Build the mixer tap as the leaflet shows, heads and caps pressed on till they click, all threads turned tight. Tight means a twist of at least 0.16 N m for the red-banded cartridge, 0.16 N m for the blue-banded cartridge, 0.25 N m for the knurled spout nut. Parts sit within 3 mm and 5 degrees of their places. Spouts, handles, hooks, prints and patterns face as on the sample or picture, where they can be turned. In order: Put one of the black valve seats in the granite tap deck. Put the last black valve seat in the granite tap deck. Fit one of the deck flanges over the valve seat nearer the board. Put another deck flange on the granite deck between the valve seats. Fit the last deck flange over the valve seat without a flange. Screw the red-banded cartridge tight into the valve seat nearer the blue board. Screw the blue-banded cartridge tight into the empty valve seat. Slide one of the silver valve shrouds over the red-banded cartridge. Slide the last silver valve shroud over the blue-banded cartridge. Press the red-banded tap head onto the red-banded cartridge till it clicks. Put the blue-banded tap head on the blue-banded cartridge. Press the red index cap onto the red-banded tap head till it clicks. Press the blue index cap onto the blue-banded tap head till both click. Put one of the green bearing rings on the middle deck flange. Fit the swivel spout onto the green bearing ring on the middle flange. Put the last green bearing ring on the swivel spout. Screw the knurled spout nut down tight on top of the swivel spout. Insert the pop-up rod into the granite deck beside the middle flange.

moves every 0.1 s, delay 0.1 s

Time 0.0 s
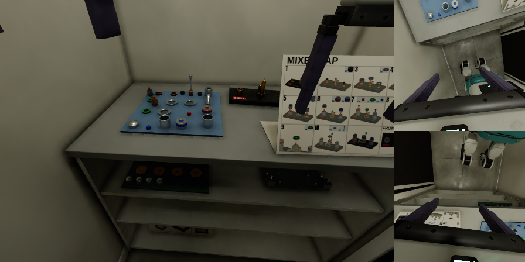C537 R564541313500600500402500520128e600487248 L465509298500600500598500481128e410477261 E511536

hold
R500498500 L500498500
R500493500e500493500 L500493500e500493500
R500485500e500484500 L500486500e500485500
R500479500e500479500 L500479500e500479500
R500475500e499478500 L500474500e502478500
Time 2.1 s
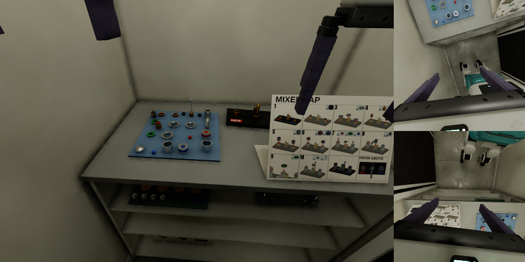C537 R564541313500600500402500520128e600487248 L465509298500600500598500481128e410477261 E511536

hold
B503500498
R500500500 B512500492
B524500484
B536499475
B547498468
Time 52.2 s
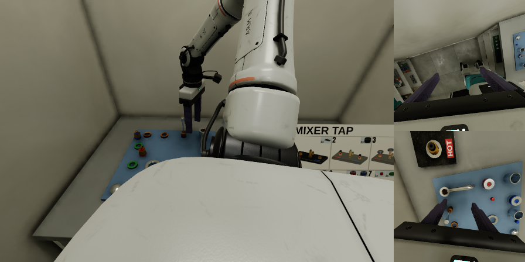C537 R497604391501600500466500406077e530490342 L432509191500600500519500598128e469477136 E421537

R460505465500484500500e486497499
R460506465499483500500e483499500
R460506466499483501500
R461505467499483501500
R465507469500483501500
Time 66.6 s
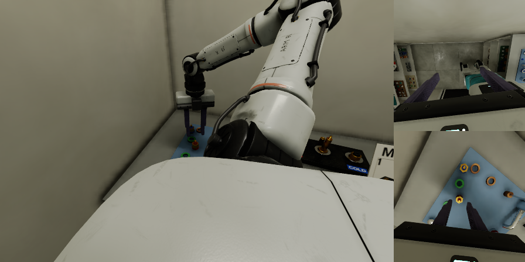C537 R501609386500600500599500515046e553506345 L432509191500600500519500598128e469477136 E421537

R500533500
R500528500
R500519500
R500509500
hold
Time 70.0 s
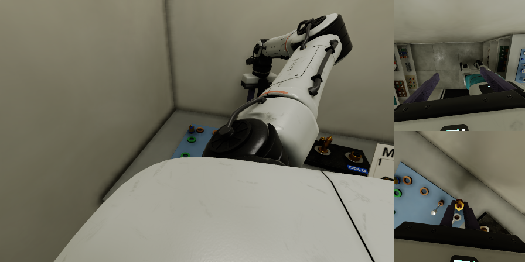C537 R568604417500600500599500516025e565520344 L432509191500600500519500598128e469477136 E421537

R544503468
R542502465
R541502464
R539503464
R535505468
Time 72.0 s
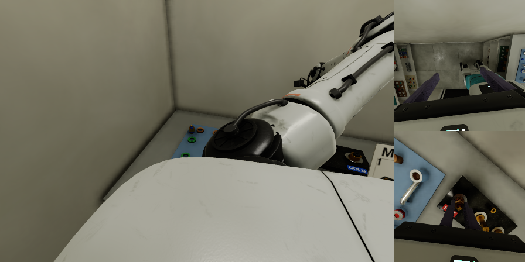C537 R606615387501600500599499516025e581516325 L432509191500600501519499598128e470477137 E421537

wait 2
R500506500
R500504500500502501500
R500503500500512501500
R500503500500526500500
R500503500500540500500
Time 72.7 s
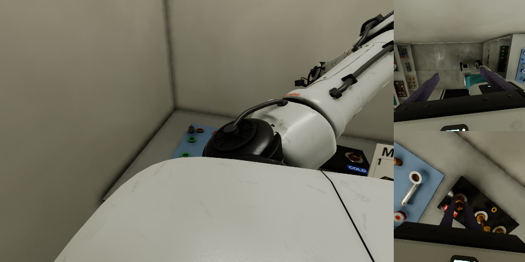C537 R606615387500600500600500509025e580515324 L432509191500600501519500598128e469477136 E421537

R500503500500550500500
R500503500500554500500
R500503500500555500500
R500503500500555500500
R500503500500555500500
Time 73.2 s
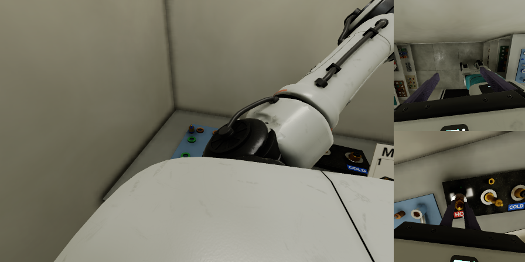C537 R606615387500600500569500428025e575511329 L432509191500600501519500598128e469477136 E421537

R500503500500555500500
R500502500500555500500
R500502500500556500500
R500502500500556500500
R500502500500555500500
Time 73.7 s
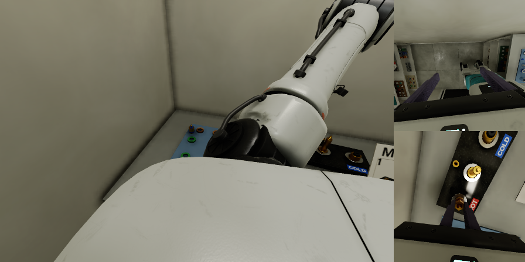C537 R606615387500600500475500403025e568508335 L432509191500600500519500598128e469477136 E421537

R500502499500555500500
R500502499500556500500e489501510
R500502499500556500500
R500502499500555500500
R500502499500553500500
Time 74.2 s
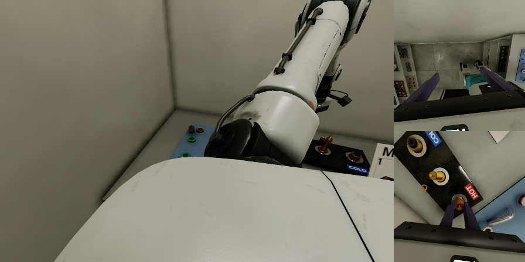C537 R606615387500600500404500472025e561508341 L432509191500600501519500598128e469477136 E421537

R500502499500545500500
R500501499500534500500
R500501499500519500500
R500501499500507500500
hold
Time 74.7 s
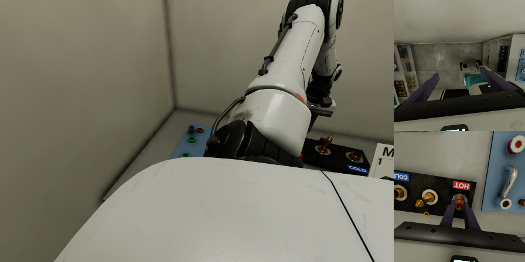C537 R606615387500600500409500541025e556509346 L432509191500600500519500598128e469477136 E421537

hold
R500502499500500500515
hold
hold
hold
hold
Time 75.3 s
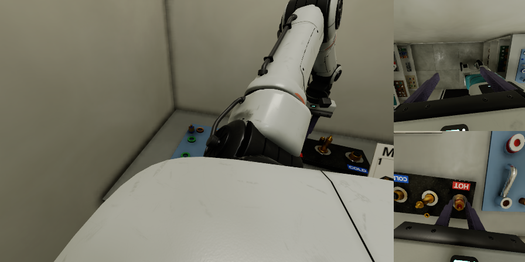C537 R606615387500600500409500542040e556509346 L432509191500600500519500598128e469477136 E421537

hold
R500499501500494500500
R500499501500482500500
R500500500500468500500
R500500500500456500500
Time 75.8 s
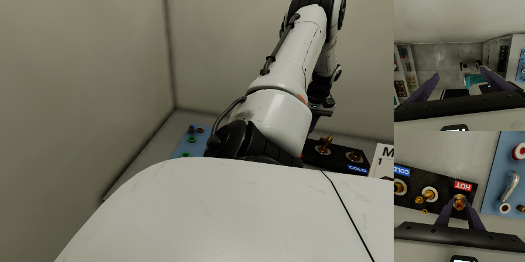C537 R606615387500600500403500524040e556509345 L432509191500600500519500598128e469477136 E421537

R500500500500450500500
R501500500500448500500e516498487
R500500500500447500500
R500500500500447500500
R500500500500447500500
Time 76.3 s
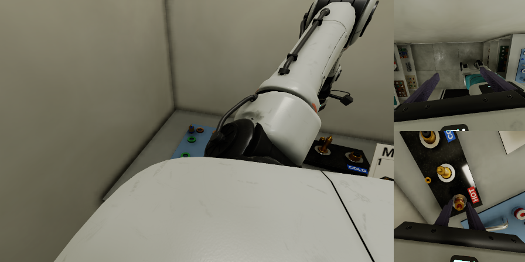C537 R606615387500600500424500435040e563508339 L432509191500600500519500598128e469477136 E421537

R500500500501447500500
R500500500501447500500
R500500500500448500500
R500500500500448500500
R500500500500447500500
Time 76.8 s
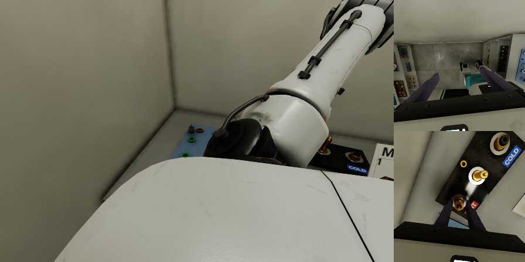C537 R606615387500600500513500401040e570509333 L432509191500600500519500598128e469477136 E421537

R500500500500447500500
R500500500500447500500
R500500500500447500500
R500500500501447500500e513508488
R500500500501448500500
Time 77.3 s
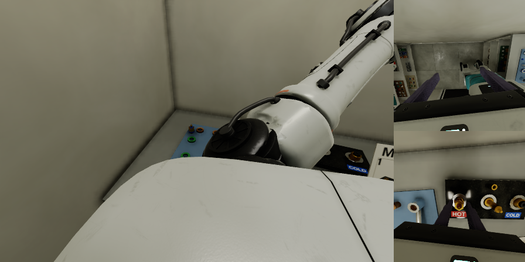C537 R606615387500600500591500458040e576512328 L432509191500600500519500598128e469477136 E421537

R500500500500448500500
R500500500500447500500
R500500500500447500500
R500500500500447500500e504505497
R500500500500447500500e501502500
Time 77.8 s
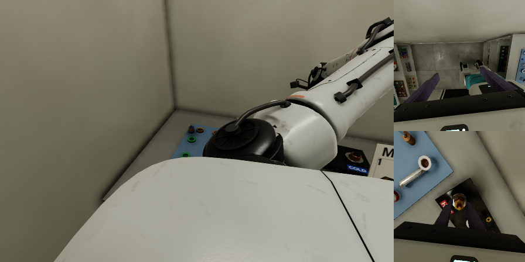C537 R606615387500600500585500553040e582517322 L432509191500600500519500598128e469477136 E421537

R500500500500447500500e500500500
R500500500500447500500e499499501
R500500500500453500500
R500500500500462500500e501502499
R500500500500475500500
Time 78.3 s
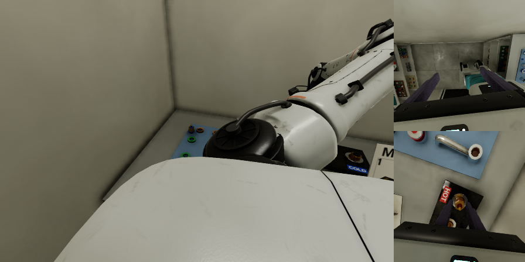C537 R606615387500600500507500600040e582518322 L432509191500600500519500598128e469477136 E421537

R500500500500489500500
hold
hold
R500500500500500500477
hold
hold
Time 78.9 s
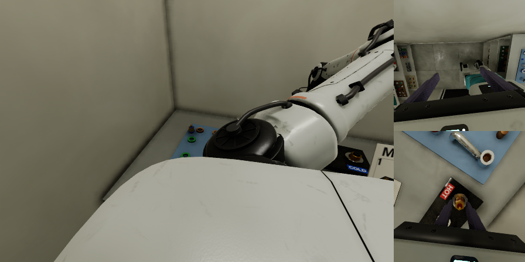C537 R606615387500600500491500600040e583518322 L432509191500600500519500598128e469477136 E421537

hold
hold
hold
R500500500500507500500
R500501500500519500500
R500501500500533500500
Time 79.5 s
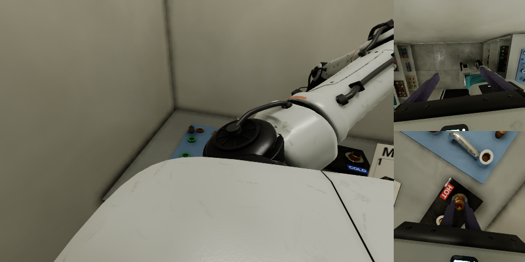C537 R606615387500600500495500600025e582518322 L432509191500600500519500598128e469477136 E421537

R500501500500545500500
R499500500499551500500
R500500500500553500500e488489511
R500500500500554500500
R500500500500554500500
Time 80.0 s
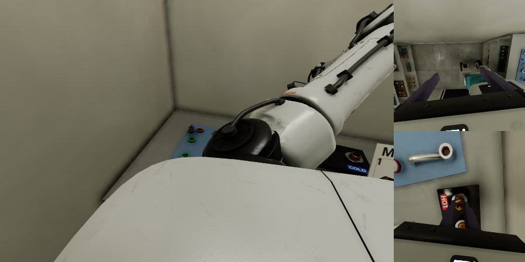C537 R606615387500600500570500572025e578513326 L432509191500600500519500598128e469477136 E421537

R500500500500554500500
R500500500500554500500
R500500501500554500500
R500500501500554501500
R500500501500554501500
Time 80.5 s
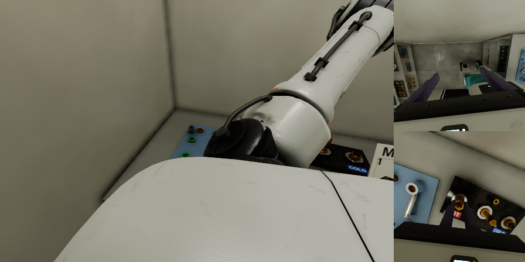C537 R606615387500600500598500478025e572509332 L432509191500600500519500598128e469477136 E421537

R501500500500554500500
R501500500500554500500
R501500500500554500500
R501500500500554500500
R501500500500553500500
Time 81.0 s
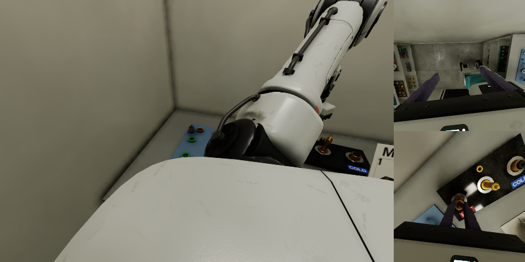C537 R605615387500600500533500405025e564508338 L432509191500600500519500598128e469477136 E421537

R501500500500553500500
R501500500500554500500
R501500499500554500500e491503509
R501500499500554500500e495502505
R501500499500554500500e499501502
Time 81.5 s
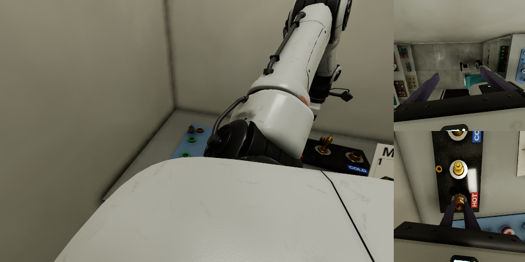C537 R606615387500600500437500422025e557509344 L432509191500600500519500598128e469477136 E421537

R501500499500554500500e501500500
R501500499500554500500e500500500
R500500499500554500500e498501502
R500500499500548500500
R500500499500538500500e497501503
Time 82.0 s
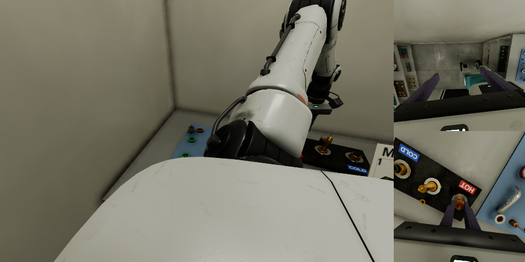C537 R606615387500600500401500513025e556509345 L432509191500600500519500598128e469477136 E421537

R500500499500525500500
R500500499500512500500
hold
hold
R500500499500499500515
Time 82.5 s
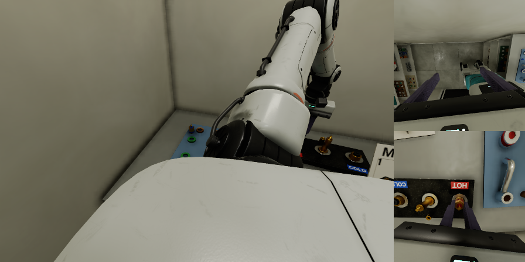C537 R606615387500600500414500551025e555510346 L432509191500600500519500598128e469477136 E421537

hold
hold
hold
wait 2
R499500500500498500500
R499500500500488500500
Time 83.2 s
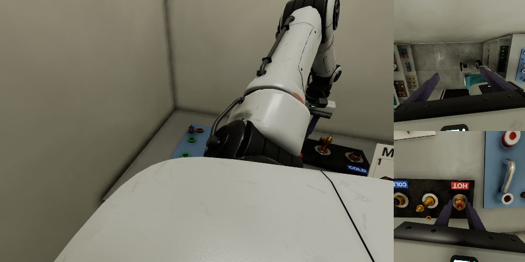C537 R606615387500600500414500550040e555510346 L432509191500600500519500598128e469477136 E421537

R500500500500475500500
R500500500500462500500
R501499500500452500500
R500500500500448500500
R500500500500447500500e516498486
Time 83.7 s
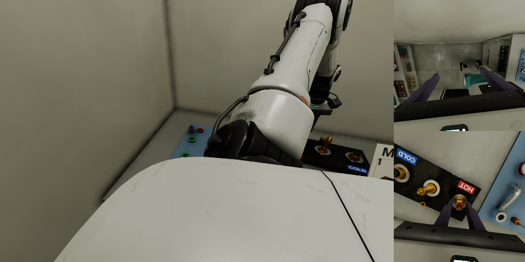C537 R606615387500600500400500499040e559509343 L432509191500600500519500598128e469477136 E421537

R500500500500447500500
R500500500500447500500
R500500500500447500500
R500500500500447500500
R501500500500448500500
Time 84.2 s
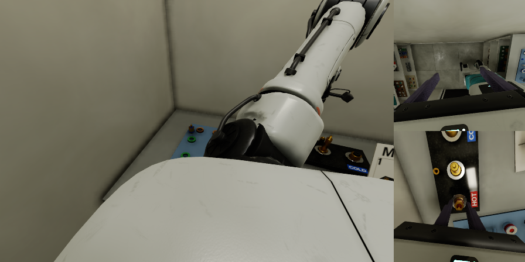C537 R605615387500600500448500415040e566508336 L432509191500600500519500598128e469477136 E421537

R500500500500448500500
R500500500500447500500
R500500500500447500500
R500500500501447500500
R500500500500447500500
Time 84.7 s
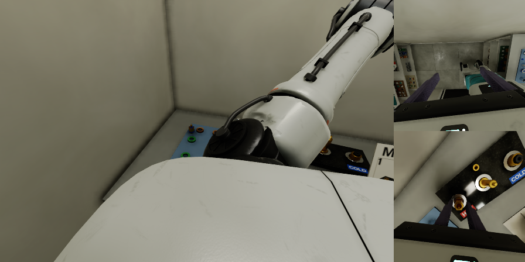C537 R606615387500600500543500410040e573510331 L432509191500600500519500598128e469477136 E421537

R500500500500447500500
R500500501500448500500
R500500500500448500500
R500500500500447500500
R500500500500447500500
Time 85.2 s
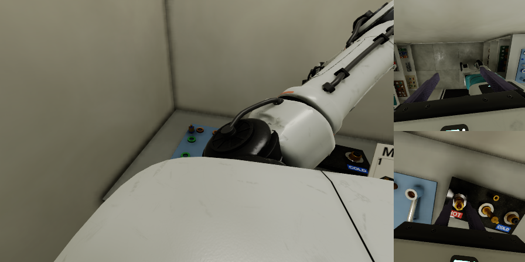C537 R606615387500600500599500487040e579514325 L432509191500600500519500598128e469477136 E421537

R500500500500447500500
R500500500500447500500e506506495
R500500500500447500500e501501499
R500500500500447500500
R499500500500449500500e501501500
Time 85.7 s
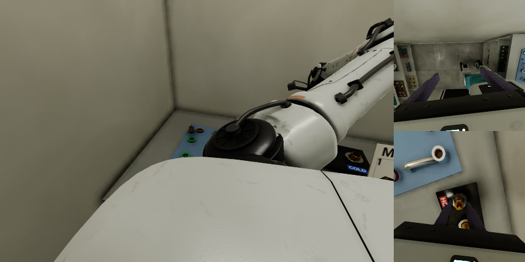C537 R606615387500600500564500577040e582517322 L432509191500600500519500598128e469477136 E421537

R500500500500457500500e499498502
R500500500500468500500
R500500500500483500500
R500500500500494500500
hold
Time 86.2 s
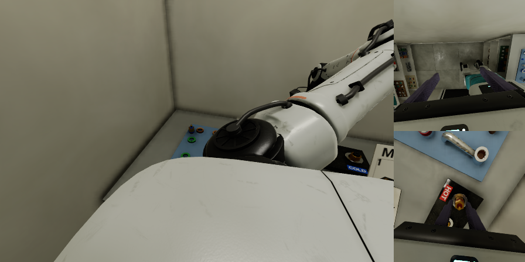C537 R606616387500600500501500600040e583518322 L432509191500600500519500598128e469477136 E421537

R500500500500500500477
hold
hold
hold
hold
hold
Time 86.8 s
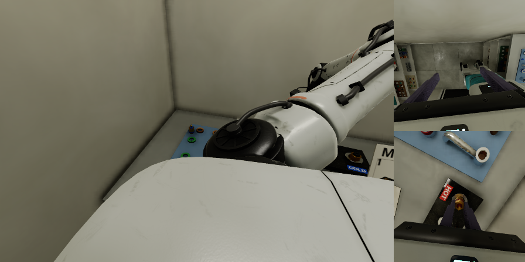C537 R606616387500600500500500600026e583518322 L432509191500600500519500598128e469477136 E421537

R500500500500503500500
R500500500500513500500
R500500500500525500500
R500500500499538500500
R500500500500548500500
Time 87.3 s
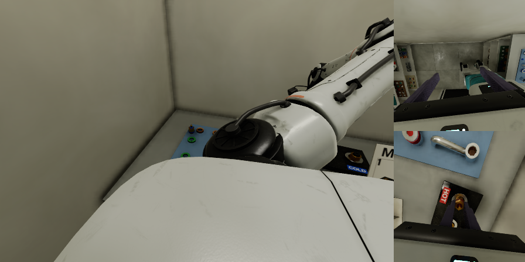C537 R606616387500600500527500596025e582517323 L432509191500600500519500598128e469477136 E421537

R500500500500552500500
R500500500500553500500
R500500500500553500500
R500500500500553500500
R500500500500553500500
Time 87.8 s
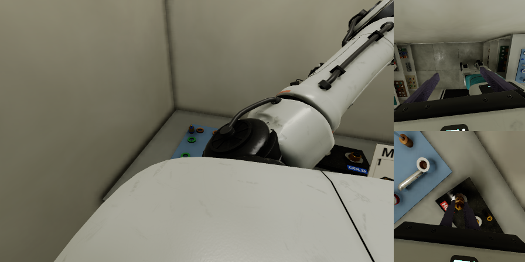C537 R606616387500600500595500531025e577513327 L432509191500600500519500598128e469477136 E421537

R500500500500553501500
R500500500500553501500
R500500500500553500500
R500500500500553500500
R501500500500553500500
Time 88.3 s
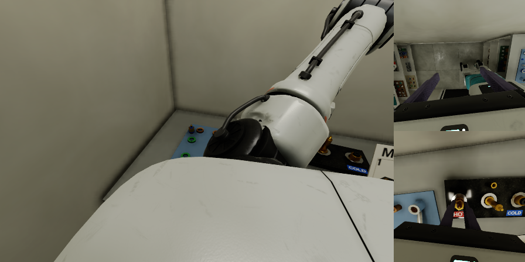C537 R605616387500600500578500437025e571509333 L432509191500600500519500598128e469477136 E421537

R501500500500553500500
R501500500500553500500
R501500500500552500500
R501500500500552500500
R501500500500553500500
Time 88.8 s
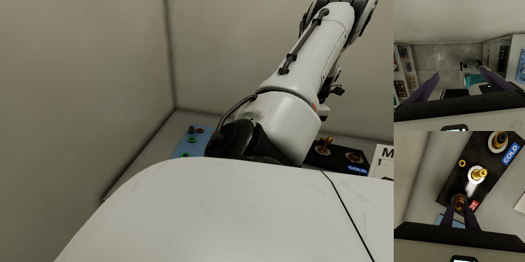C537 R606616387500600500490500401025e563508339 L432509191500600500519500598128e469477136 E421537

R501500499500553500500
R501500499500553500500
R501500499500553500500e494503506
R501500499500553500500e500501500
R501500499500553500500e501500499
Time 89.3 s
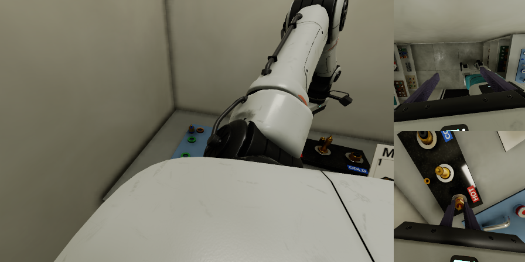C537 R606615387500600500411500455025e557509345 L432509191500600500519500598128e469477136 E421537

R500500499500553500500
R500500499500551500500e495501504
R500500499500543500500
R500500499500532500500e500500500
R500500499500518500500
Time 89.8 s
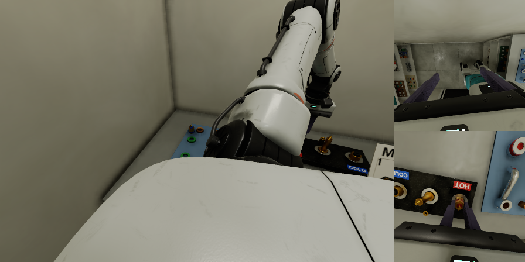C537 R606616387500600500409500542025e555510346 L432509191500600500519500598128e469477136 E421537

hold
hold
hold
R500500499500500500515
hold
hold
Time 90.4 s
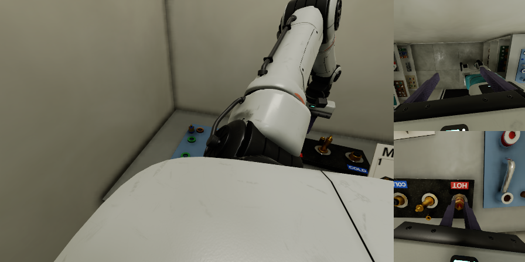C537 R606615387500600500414500551025e556510346 L432509191500600500519500598128e469477136 E421537

R500500499500499500500
hold
hold
R499500500500494500500
R500500500500482500500
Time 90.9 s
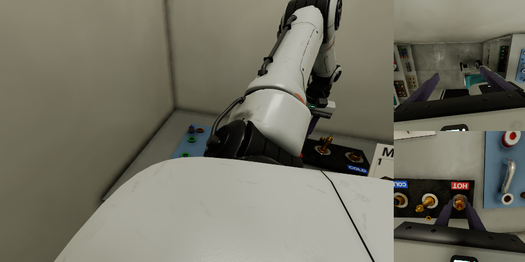C537 R606615387500600500413500549040e556510346 L432509191500600500519500598128e469477136 E421537

R500500500500468500500
R500500501500456500500
R500500500500449500500
R501500500500447500500
R500500500500447500500
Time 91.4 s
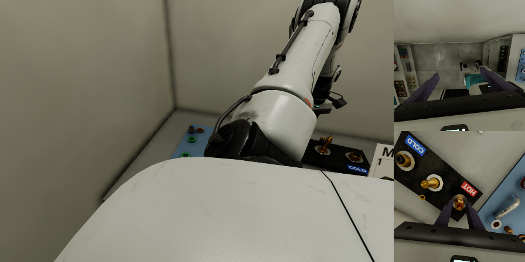C537 R606615387500600500402500478040e560508342 L432509191500600500519500598128e469477136 E421537

R500500500500448500500
R500500500500448500500
R500500500500447500500
R500500500500447500500e516502486
R500500500500447500500
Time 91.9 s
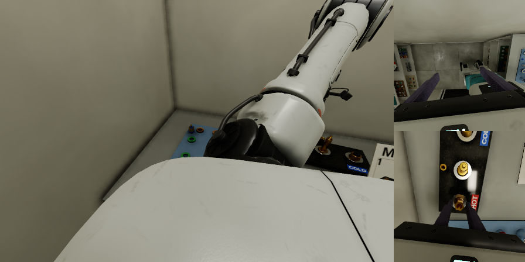C537 R606616387500600500465500406040e567508336 L432509191500600500519500598128e469477136 E421537

R500500500501447500500
R500500500500448500500
R500500500500448500500
R500500501500447500500
R500500500500447500500
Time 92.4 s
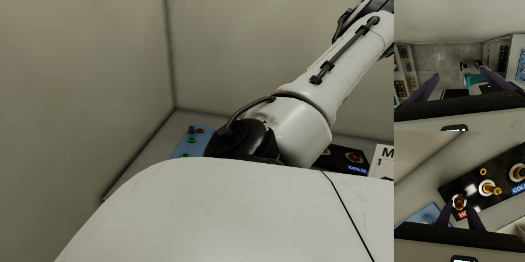C537 R606616387500600500560500420040e574511330 L432509191500600500519500598128e469477136 E421537

R500500500500447500500
R500500500500447500500
R500500500500447500500
R500500500500448500500
R500500500500448500500
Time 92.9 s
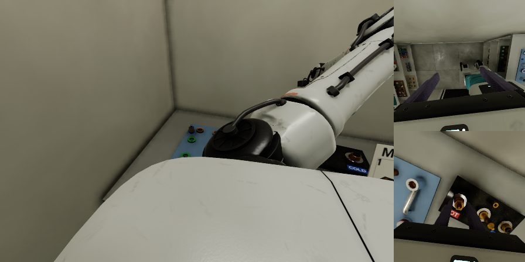C537 R606616387500600500600500507040e580515325 L432509191500600500519500598128e469477136 E421537

R499500500500447500500e506507495
R500500500500447500500e503504497
R500500499500447500500e501501500
R500500500500447500500
R500500500500452500500e500500501
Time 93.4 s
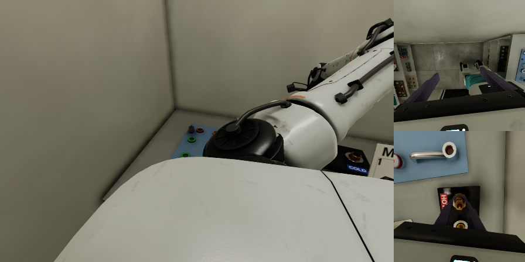C537 R606615387500600500548500588040e582517322 L432509191500600500519500598128e469477136 E421537

R500500500500462500500
R500500500500475500500
hold
R500500500500498500500
hold
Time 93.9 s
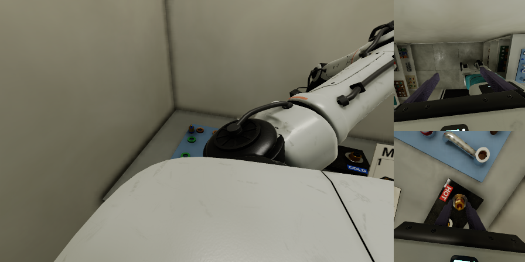C537 R605616387500600500500500600040e583518322 L432509191500600500519500598128e469477136 E421537

R500500500500500500477
hold
hold
hold
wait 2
R500500500499506500500
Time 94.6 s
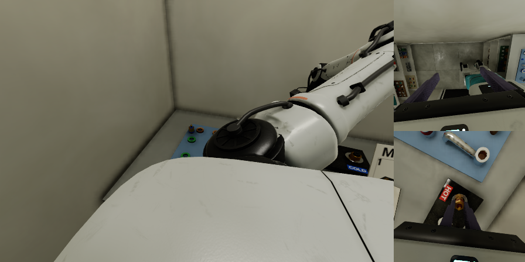C537 R606616387500600501500499600025e583518321 L432509191500600500519500598128e469477136 E421537

R500500500499518500500
R500500500500531500500
R500500500500542500500
R500500500500548500500
R500500500500551500500
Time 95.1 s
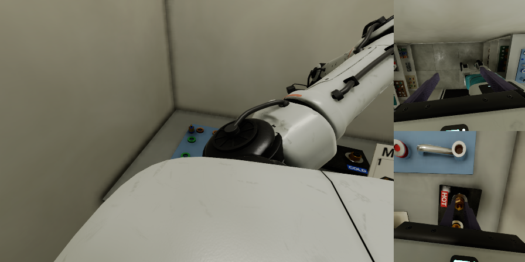C537 R606616387500600500550500586025e581516323 L432509191500600500519500598128e469477136 E421537

R500500500500551500500
R500500500500551500500
R500500500500551500500
R500500500500551500500
R500500500500551501500
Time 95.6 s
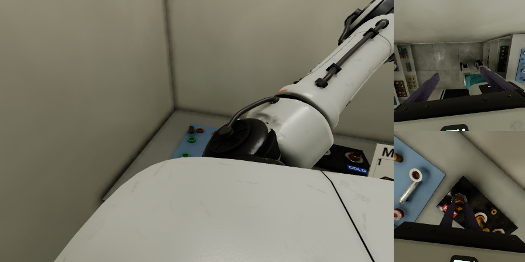C537 R606616387500600500600500508025e576512328 L432509191500600500519500598128e469477136 E421537

R500500500500551501500
R500500500500551500500
R500500500500551500500
R500500500500551501500
R500500500500550501500
